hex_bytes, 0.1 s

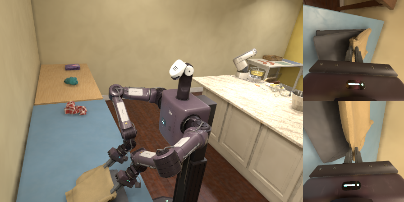R -202 937 1006, -64 72 -26, -67 -69 -27, 8. L -128 938 823, -64 73 -26, -67 -69 -27, 7. Base. Camera 1846, 3 42 91, 100 -8 0

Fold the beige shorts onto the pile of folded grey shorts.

7FD79880D7E88007FBF587FE79580D7EE802802F1D800800800
